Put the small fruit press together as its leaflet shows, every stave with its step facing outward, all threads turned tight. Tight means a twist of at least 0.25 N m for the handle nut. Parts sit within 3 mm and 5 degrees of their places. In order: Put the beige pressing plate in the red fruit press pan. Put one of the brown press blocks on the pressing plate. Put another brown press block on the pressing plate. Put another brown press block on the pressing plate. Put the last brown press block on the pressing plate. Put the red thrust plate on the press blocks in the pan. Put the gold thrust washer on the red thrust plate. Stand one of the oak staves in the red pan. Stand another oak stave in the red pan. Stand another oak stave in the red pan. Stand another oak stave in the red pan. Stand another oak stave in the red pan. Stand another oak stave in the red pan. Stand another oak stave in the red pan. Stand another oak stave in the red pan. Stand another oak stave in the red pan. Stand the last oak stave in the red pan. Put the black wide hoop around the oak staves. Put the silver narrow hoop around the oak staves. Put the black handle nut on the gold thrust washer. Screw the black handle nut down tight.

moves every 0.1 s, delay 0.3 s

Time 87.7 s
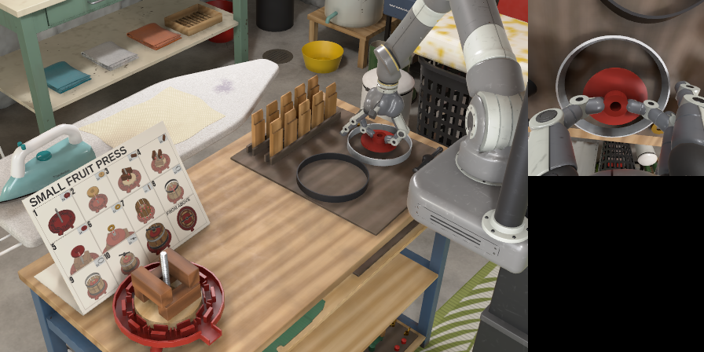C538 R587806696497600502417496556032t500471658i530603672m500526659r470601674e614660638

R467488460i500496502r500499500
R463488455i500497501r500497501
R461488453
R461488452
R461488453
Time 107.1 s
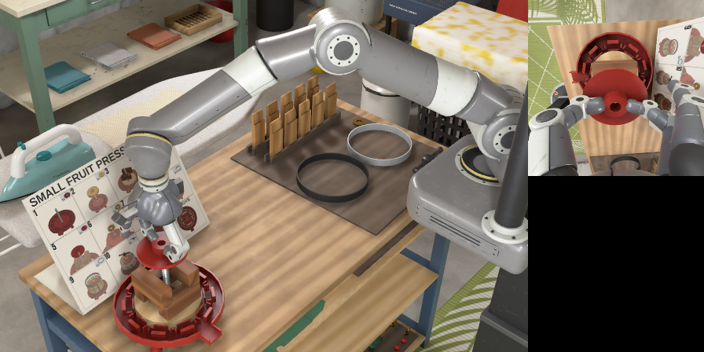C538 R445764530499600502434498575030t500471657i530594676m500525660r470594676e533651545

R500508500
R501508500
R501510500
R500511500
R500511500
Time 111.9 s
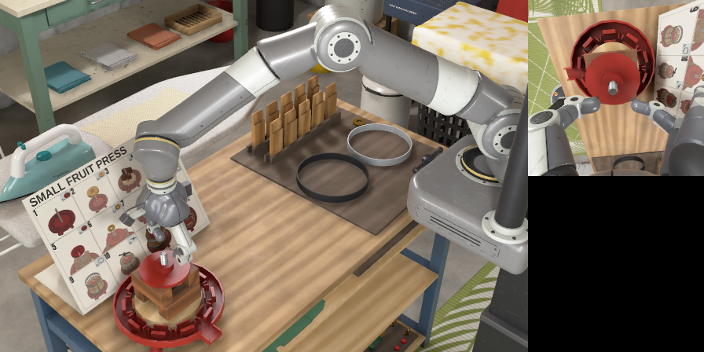C538 R448768534499600503437497577048t500463658i530625657m500534660r470624657e533651546

R533509552500511500500
R533509552500511500500
R533510552500512500500
R533510551500512500500
R533510551500512500500
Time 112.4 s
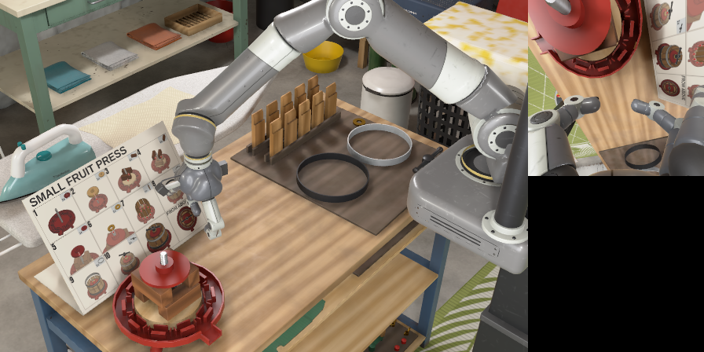C538 R467772562500600502455498589048t500463658i530625657m500534660r470624657e541640557

R533510551500511499500
R533510551500511499500
R532509551501512500500
R533509552501512500500e512498527
R533510551500511500500
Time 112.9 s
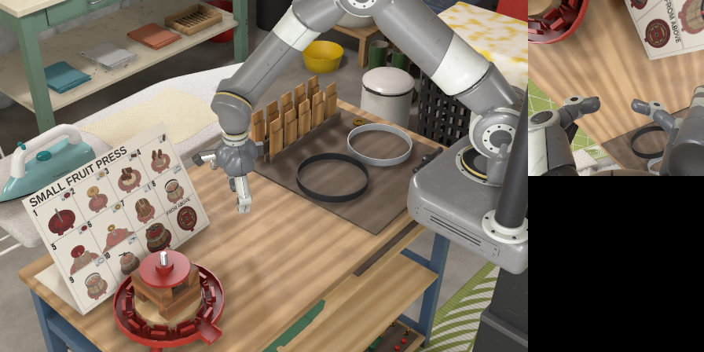C538 R485778590501600502476498597048t500463658i530625657m500534660r470624657e547635570

R533510552500511500500
R533510551500512500500
R533509551501512500500
R533509552501511500500
R533510551500511500500
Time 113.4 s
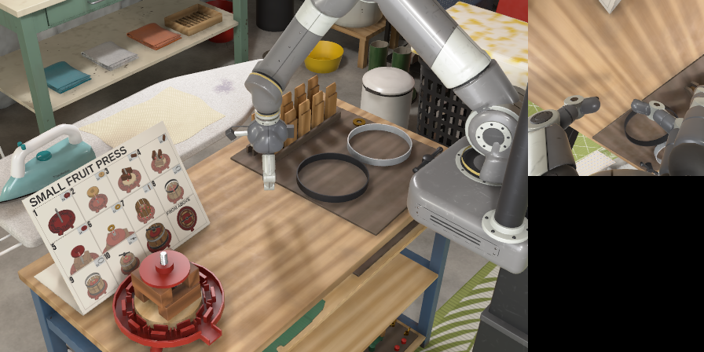C538 R504783619501600502498498600048t500463658i530625657m500534660r470624657e554635585

R533510551500512500500
R533510551501512500500
R533510551501512500500
R533510551501511500500
R533510551501511500500
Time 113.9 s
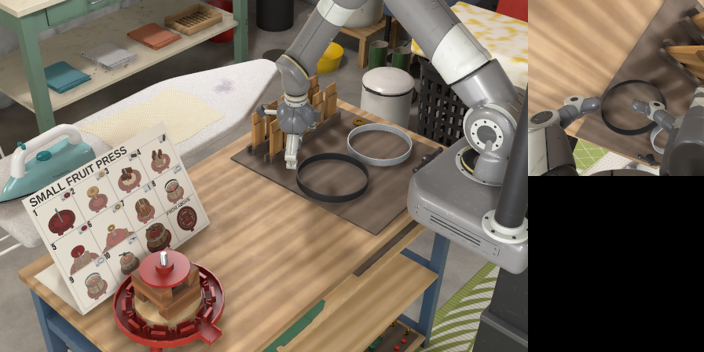C538 R521787644501600502519498598048t500463658i530625657m500534660r470624657e561639601

R533509551501512500500
R533509551500512501500e520518529
R533510552500511501500e521521529
R533510551501511500500e517523525
R532510551501511500500e516525524
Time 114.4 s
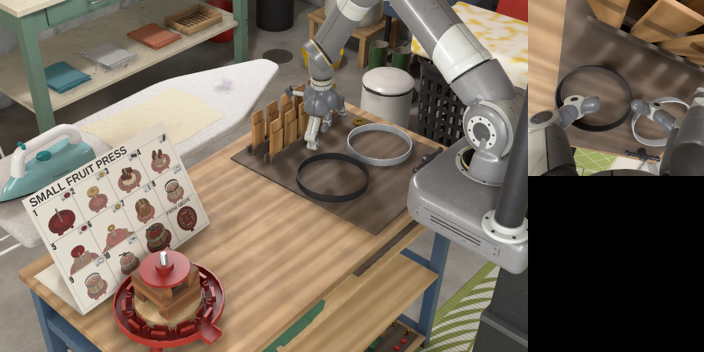C538 R540792673502600503540497591048t500463658i530625657m500534660r470624657e569647615

R532510551501512500500e517528524
R533510551501512500500
R533510550501511500500
R530509547501510500500
R526509541501509500500
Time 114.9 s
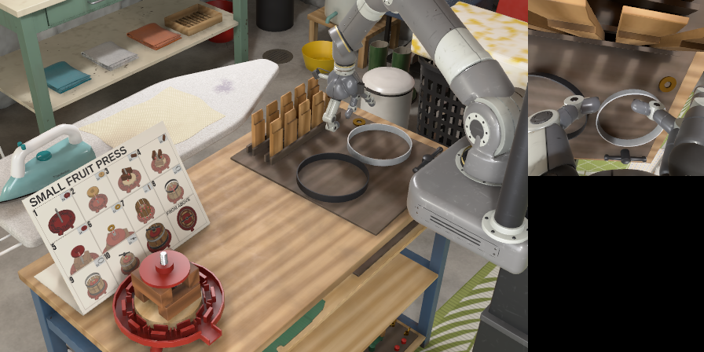C538 R560797704503600502562497579048t500463658i530625657m500534660r470624657e579662630

R520512532502507501500
R514514522502505500500
R507514511501503500500
R501512503
R500507501
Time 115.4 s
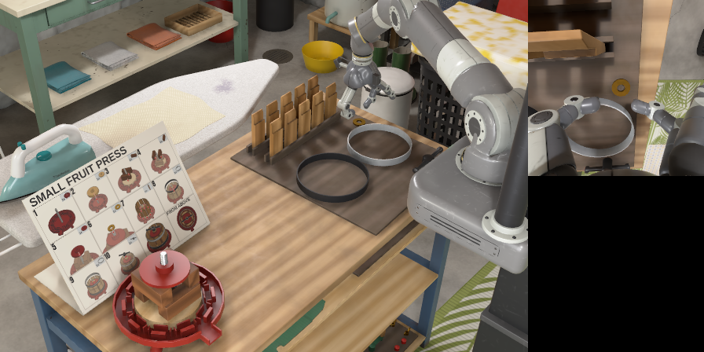C538 R575803726503600502574497567048t500463658i530625657m500534660r470624657e588682640

hold
hold
hold
R499504500
R499508500
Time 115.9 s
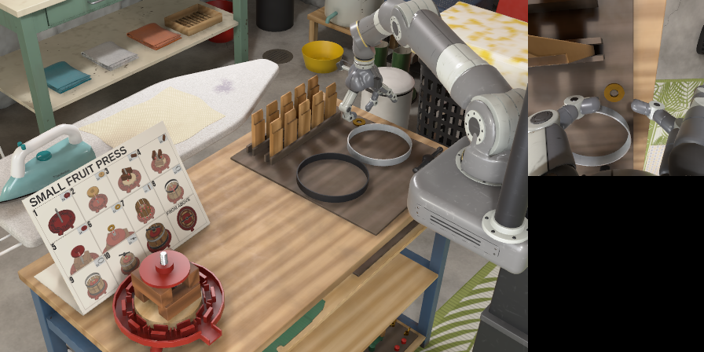C538 R576806728503600502575496566048t500463658i530625657m500534660r470624657e590689642

R500514500
R500517501t500504500m500496500
R500516501m500495500
R500511501t500504500m500495500
R500505500t500505500m500495500
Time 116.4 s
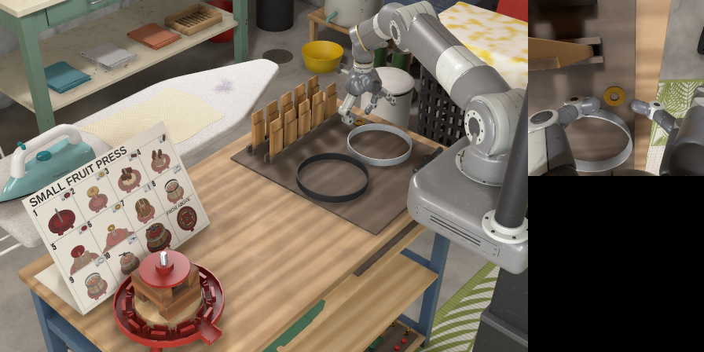C538 R576810728503600502575496566048t500463658i530625657m500534660r470624657e590692642

Rt500506500m500495500
Rm500495500
Rt500504500m500495500
Rt500499500m500499500
Rt500501499i500498502m500496498r500497503
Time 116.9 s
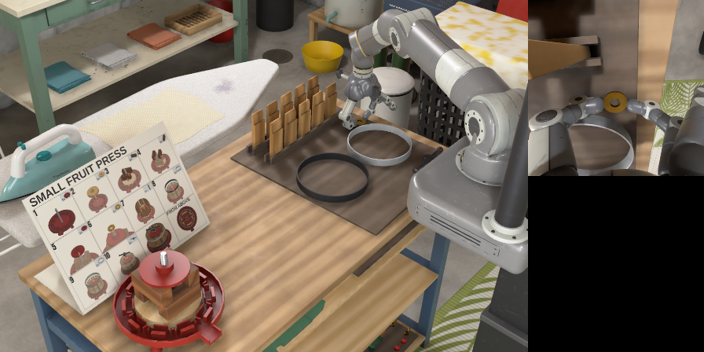C538 R576814728503600502575496566033t500470658i530625657m500527660r470624657e590696642

Ri500494505r500494505
Rt500503498i500493506m500495498r500493506
Ri500493506r500492506
Rt500504499i500492506r500492506
R500501500i500492506m500494498r500492506
